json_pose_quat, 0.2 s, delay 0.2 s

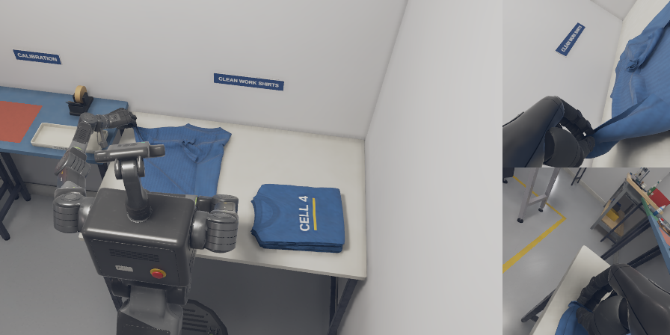R 230 218 816, 0 2 -100, 1 100 2, 1, tips 17 41 122, 22 57 125, 4 57 124, -13 54 122, -28 56 109. L 710 299 903, 55 -15 -82, -41 81 -42, 0, tips 17 -47 121, 21 -59 126, 4 -54 124, -12 -51 122, -28 -53 109. Base. Camera -762 -369 2444, 65 6 -76, 13 -99 4
{"right": {"position": [0.230, 0.218, 0.816], "rotation": [0.001, 0.005, 1.000, 0.008], "gripper": 0.001, "thumb": [0.017, 0.041, 0.122], "index": [0.022, 0.057, 0.125], "middle": [0.004, 0.057, 0.124], "ring": [-0.013, 0.054, 0.122], "little": [-0.028, 0.056, 0.109]}, "left": {"position": [0.710, 0.299, 0.903], "rotation": [0.254, -0.267, 0.917, -0.154], "gripper": 0.000, "thumb": [0.017, -0.047, 0.121], "index": [0.021, -0.059, 0.126], "middle": [0.004, -0.054, 0.124], "ring": [-0.012, -0.051, 0.122], "little": [-0.028, -0.053, 0.109]}, "base": [0.000, 0.000, 0.000]}

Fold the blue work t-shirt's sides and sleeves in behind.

{"right": {"position": [0.230, 0.215, 0.831], "rotation": [0.001, 0.005, 1.000, 0.017], "gripper": 0.000, "thumb": [0.019, 0.063, 0.112], "index": [0.020, 0.040, 0.119], "middle": [0.004, 0.049, 0.121], "ring": [-0.013, 0.051, 0.121], "little": [-0.028, 0.053, 0.110]}, "left": {"thumb": [0.018, -0.068, 0.110], "index": [0.020, -0.040, 0.118], "middle": [0.004, -0.049, 0.121]}}
